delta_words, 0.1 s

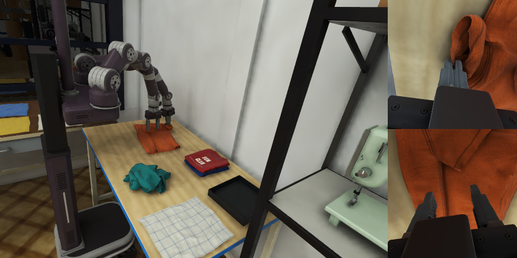R -206 640 1370, -1 100 0, 83 1 56, 57. L -118 678 1558, 10 99 7, -82 12 -56, 3. Base. Camera 711, 5 41 91, 99 -11 0

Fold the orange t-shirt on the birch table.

R right 35 up 3 near 22 tipaway 0 close 3 L right 0 tipaway 0 close 3 B500500500
